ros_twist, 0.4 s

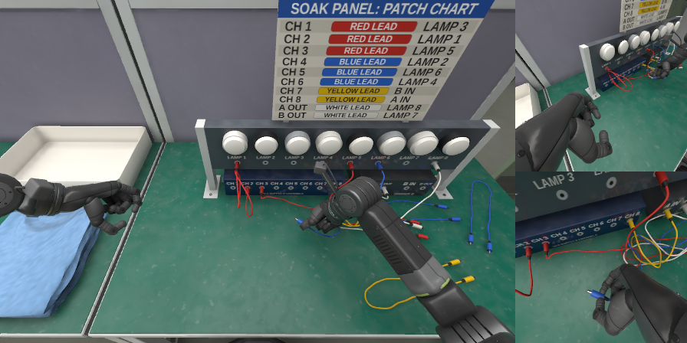R 418 -126 880, -19 65 -73, 65 -47 -59, 1, tips 18 35 106, 19 56 108, 6 45 62, -10 44 55, -22 42 50. L 349 279 1027, -20 -46 -86, -95 31 6, 13, tips 18 -27 107, 17 -67 108, 7 -44 74, -10 -40 66, -21 -39 59. Base. Head 0 47. Camera 70 2 1485, 68 0 -73, 0 -100 0

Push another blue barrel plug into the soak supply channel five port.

right_twist: {linear: {x: 0.075, y: 0.024, z: -0.008}, angular: {x: 0.34, y: 0.29, z: -0.91}}
right_gripper: {position: 0.000}
right_thumb: {thumb_x: 0.000, thumb_y: 0.000, thumb_z: 0.000}
right_index: {index_x: 0.000, index_y: 0.000, index_z: 0.000}
right_middle: {middle_x: 0.000, middle_y: 0.000, middle_z: 0.000}
right_ring: {ring_x: 0.000, ring_y: 0.000, ring_z: 0.000}
right_little: {little_x: 0.000, little_y: 0.000, little_z: 0.000}
left_twist: {linear: {x: 0.000, y: 0.000, z: 0.000}, angular: {x: 0.00, y: 0.00, z: 0.00}}
left_gripper: {position: 0.013}
left_thumb: {thumb_x: 0.000, thumb_y: 0.000, thumb_z: 0.000}
left_index: {index_x: 0.000, index_y: 0.000, index_z: 0.000}
left_middle: {middle_x: 0.000, middle_y: 0.000, middle_z: 0.000}
left_ring: {ring_x: 0.000, ring_y: 0.000, ring_z: 0.000}
left_little: {little_x: 0.000, little_y: 0.000, little_z: 0.000}
cmd_vel: {linear: {x: 0.000, y: 0.000}, angular: {z: 0.000}}
head: {pan: 0.00, tilt: 0.00}
